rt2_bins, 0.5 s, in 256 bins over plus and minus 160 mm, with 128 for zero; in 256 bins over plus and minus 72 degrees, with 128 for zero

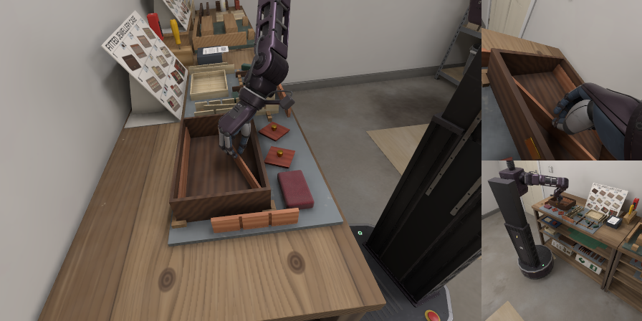R 466 -221 932, 5 3 -100, 99 15 5, 5, tips 13 31 104, 20 48 105, 5 48 105, -9 34 56, -18 32 50. Base. Camera 594 214 1319, -22 -70 -68, -93 36 -7

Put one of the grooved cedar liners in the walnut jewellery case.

0 138 130 131 125 144 171 255 128 133 128 128 124 128 128 124 128 128 128 128 128 128 128 128 128 128
